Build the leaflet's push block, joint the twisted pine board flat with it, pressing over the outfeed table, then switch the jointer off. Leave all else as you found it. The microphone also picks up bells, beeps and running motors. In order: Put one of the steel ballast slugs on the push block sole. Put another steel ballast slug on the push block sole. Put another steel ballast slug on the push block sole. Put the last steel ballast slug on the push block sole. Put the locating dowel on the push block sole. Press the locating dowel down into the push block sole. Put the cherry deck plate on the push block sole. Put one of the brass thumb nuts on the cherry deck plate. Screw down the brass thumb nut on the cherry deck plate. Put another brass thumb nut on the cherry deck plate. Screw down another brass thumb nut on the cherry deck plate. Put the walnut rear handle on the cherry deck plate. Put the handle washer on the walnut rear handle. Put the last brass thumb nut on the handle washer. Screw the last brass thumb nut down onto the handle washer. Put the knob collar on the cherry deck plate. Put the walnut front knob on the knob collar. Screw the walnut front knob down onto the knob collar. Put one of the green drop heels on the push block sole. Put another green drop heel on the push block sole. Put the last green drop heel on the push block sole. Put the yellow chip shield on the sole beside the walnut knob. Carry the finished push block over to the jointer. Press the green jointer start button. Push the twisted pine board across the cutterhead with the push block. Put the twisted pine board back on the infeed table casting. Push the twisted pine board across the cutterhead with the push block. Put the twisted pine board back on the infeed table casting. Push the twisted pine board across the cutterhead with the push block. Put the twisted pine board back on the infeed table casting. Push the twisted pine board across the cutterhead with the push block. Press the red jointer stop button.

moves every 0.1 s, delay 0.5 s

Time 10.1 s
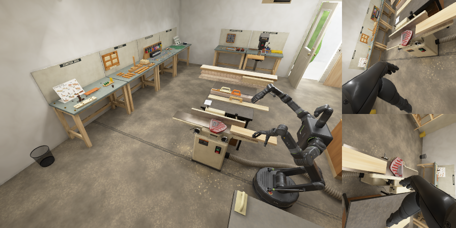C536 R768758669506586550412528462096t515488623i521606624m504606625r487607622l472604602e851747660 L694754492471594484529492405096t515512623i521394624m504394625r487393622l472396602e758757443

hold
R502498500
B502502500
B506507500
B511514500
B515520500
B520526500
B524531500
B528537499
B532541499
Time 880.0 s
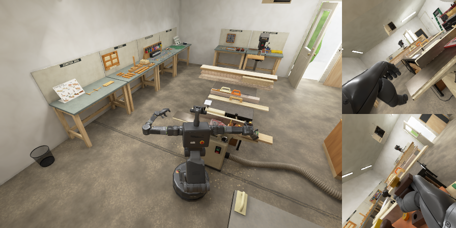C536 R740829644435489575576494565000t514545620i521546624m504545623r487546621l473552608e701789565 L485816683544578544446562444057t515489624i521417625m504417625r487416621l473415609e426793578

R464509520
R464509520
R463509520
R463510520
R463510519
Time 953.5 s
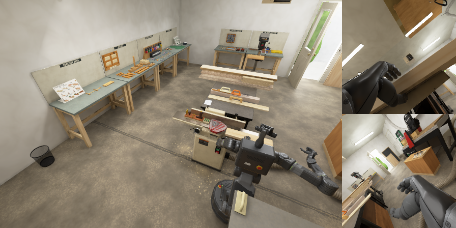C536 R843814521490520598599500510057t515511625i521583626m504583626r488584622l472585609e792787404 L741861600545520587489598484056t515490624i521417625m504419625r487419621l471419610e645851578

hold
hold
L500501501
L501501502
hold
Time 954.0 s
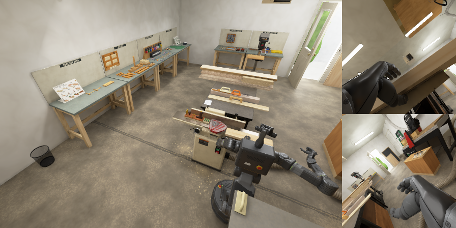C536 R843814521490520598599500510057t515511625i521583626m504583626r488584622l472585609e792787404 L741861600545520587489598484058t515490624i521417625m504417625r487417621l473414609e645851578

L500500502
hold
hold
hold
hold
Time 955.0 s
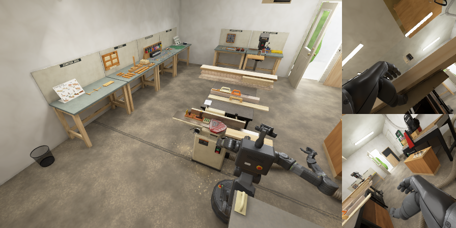C536 R843814521490520598599500510057t515511625i521583626m504583626r488584622l472585609e792787404 L742862600545520587489598484058t515490624i521417625m504417625r487417621l473414609e645851577

L493506491498499499500
L490505484498499499500
L489501480
L488495481498501501500
L487490487495501503500e487496503
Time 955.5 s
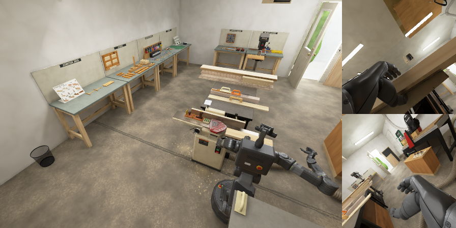C536 R843814521490520598599500510057t515511625i521583626m504583626r488584622l472585609e792787404 L742862600545520587489598484058t515490624i521417625m504417625r487417621l473414609e645851577

L487480498490501505500e483488510
L488471507487501507500e481483515
L489466512485502508500e479480517
L489466512485503508500e481478517
L489466513484503508500e484476516
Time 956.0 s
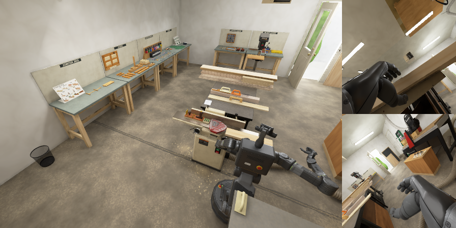C536 R843814521490520598599500510057t515511625i521583626m504583626r488584622l472585609e792787404 L736862592545523586489597480058t515490624i521417625m504417625r487417621l473414609e642854575

L489466513484502509500e487474517
L488465513484502509500e490472517
L488466513484502509500e492470517
L488466513484502509500e493467517
L489467513484502508500e495467516
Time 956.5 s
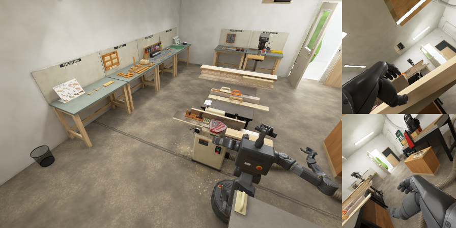C536 R843814521490520598599500510057t515511625i521583626m504583626r488584622l472585609e792787404 L731849595543548576475588459058t515490624i521417625m504417625r487417621l473414609e633846582

L491473510487502507500e496472513
L494481507491502505500e498480509
L497490504495501503500e499489505
L498496503
hold
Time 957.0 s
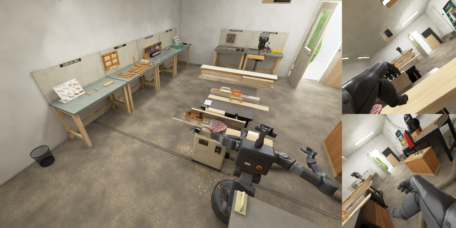C536 R843814521490520598599500510057t515511625i521583626m504583626r488584622l472585609e792787404 L725832601535573558461568438058t515490624i521417625m504417625r487417621l473414609e627831590

hold
hold
hold
hold
hold
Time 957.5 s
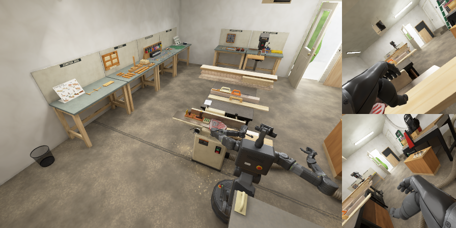C536 R843814521490520598599500510057t515511625i521583626m504583626r488584622l472585609e792787404 L723826603532581549456558432058t515490624i521417625m504417625r487417621l473414609e626822594

hold
hold
hold
hold
hold
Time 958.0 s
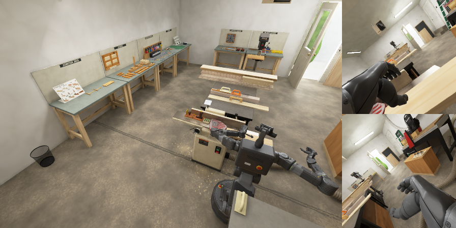C536 R843814521490520598599500510057t515511625i521583626m504583626r488584622l472585609e792787404 L723826603532581549456558432058t515490624i521417625m504417625r487417621l473414609e626822594

hold
hold
hold
hold
hold
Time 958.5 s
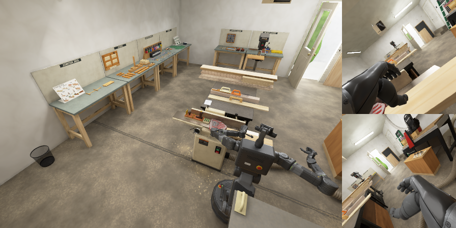C536 R843814521490520598599500510057t515511625i521583626m504583626r488584622l472585609e792787404 L723826603532581549456558432058t515490624i521417625m504417625r487417621l473414609e626822594

hold
hold
hold
hold
hold
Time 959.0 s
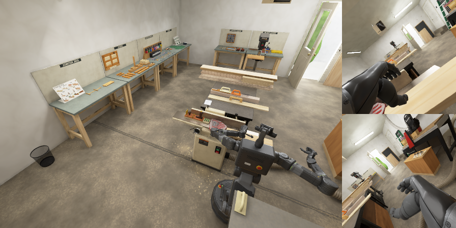C536 R843814521490520598599500510057t515511625i521583626m504583626r488584622l472585609e792787404 L723826603532581549456558432058t515490624i521417625m504417625r487417621l473414609e626822594

hold
hold
hold
hold
hold
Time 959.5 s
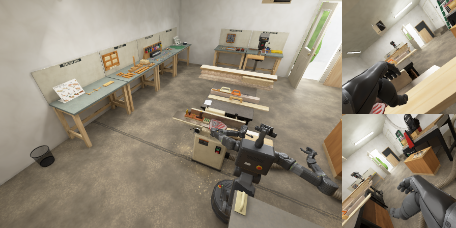C536 R843814521490520598599500510057t515511625i521583626m504583626r488584622l472585609e792787404 L723826603532581549456558432058t515490624i521417625m504417625r487417621l473414609e626822594

hold
hold
hold
hold
hold
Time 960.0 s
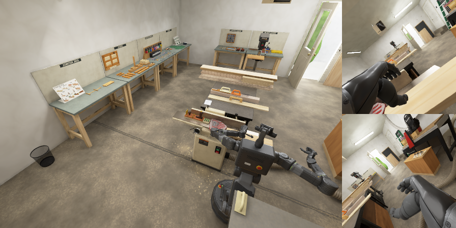C536 R843814521490520598599500510057t515511625i521583626m504583626r488584622l472585609e792787404 L723826603532581549456558432058t515490624i521417625m504417625r487417621l473414609e626822594

hold
hold
hold
hold
hold
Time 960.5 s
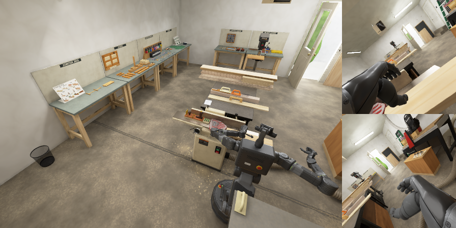C536 R843814521490520598599500510057t515511625i521583626m504583626r488584622l472585609e792787404 L723826603532581549456558432058t515490624i521417625m504417625r487417621l473414609e626822594

B500501500
B501504502
B504511505
B506518509
B508525512
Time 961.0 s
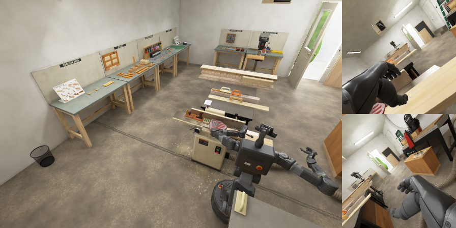C536 R843814521490520598599500510057t515511625i521583626m504583626r488584622l472585609e792787404 L723826603532581549456558432058t515490624i521417625m504417625r487417621l473414609e626822594

B511532514
L499500501 B513538517
B514543520
B515549523
B517553524
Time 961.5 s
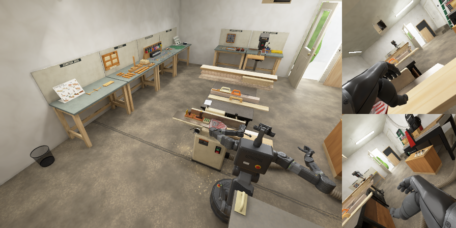C536 R839814527488519597599500512057t515511625i521583626m504583626r488584622l472585609e790787408 L717826607530581550457558431058t515490624i521417625m504417625r487417621l473414609e621822596

B518558526
B519561528
B520565530
B521567531
B521568531
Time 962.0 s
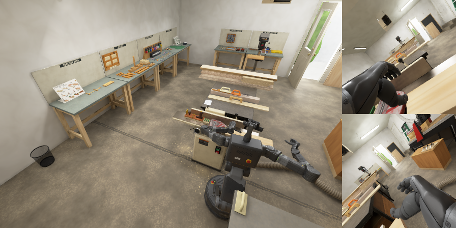C536 R820814550482520596598500518057t515511625i521583626m504583626r488584622l472585609e778787430 L694826622527581551461558429058t515490624i521417625m504417625r487417621l473414609e598822606

B521569531
B521570532
B521569532
B521568531
B521566530
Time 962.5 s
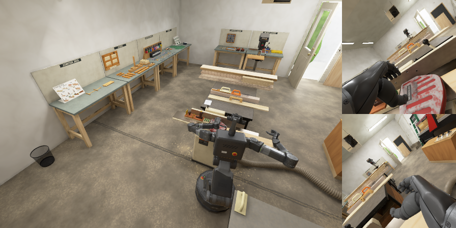C536 R782814591471520594595500530057t515511625i521583626m504583626r488584622l472585609e757787463 L648826647521581554470558424058t515490624i521417625m504417625r487417621l473414609e559822618

B520564529
B519560528
B518555525
B516551524
B515547522
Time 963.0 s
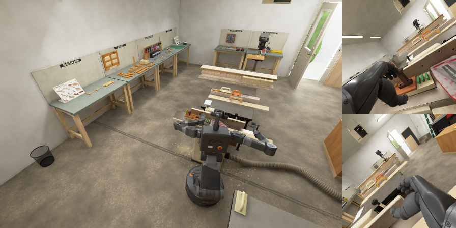C536 R740814626460520589591500541057t515511625i521583626m504583626r488584622l472585609e730787496 L600826666515581556479558421058t515490624i521417625m504417625r487417621l473414609e515822627

B513541519
B511535516
B509529513
B508522510
B506516507
